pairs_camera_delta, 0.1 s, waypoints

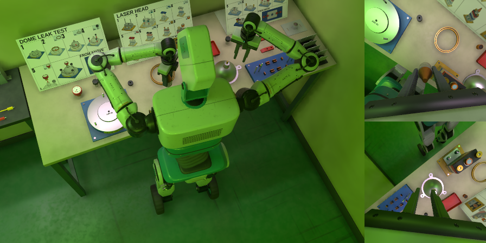R 286 -316 1703, -4 42 91, -92 -38 13, 35. L -72 -206 1692, -6 43 90, 41 -82 41, 46. Base. Camera 2506, 5 -42 -91

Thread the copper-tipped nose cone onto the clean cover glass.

R: position x=+0 y=+0 z=+0 rotation rx=-0.1 ry=-0.5 rz=-0.3 | L: position x=+74 y=-25 z=+10 rotation rx=+0.8 ry=-4.5 rz=-10.5 grip=-12 | base forward=-1 left=+0 turn_left=+0.0
